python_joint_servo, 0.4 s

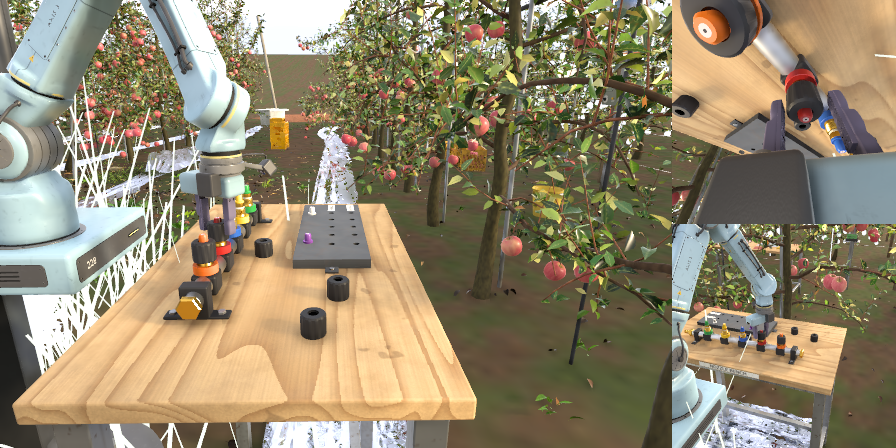R joints 0 31 -23 121 12 37 71, 468 -132 942, 0 0 -100, -88 48 0, 44. Torso joints 546. Camera 638 -800 1155, 1 95 -30, 100 -1 0
arm.servo_j([0.002, 0.538, -0.398, 2.103, 0.209, 0.654, 1.233])
arm.gripper.move(0.044)
torso.move(0.546)

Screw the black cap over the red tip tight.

arm.servo_j([0.160, 0.504, -0.143, 2.117, -0.014, 0.607, 0.591])
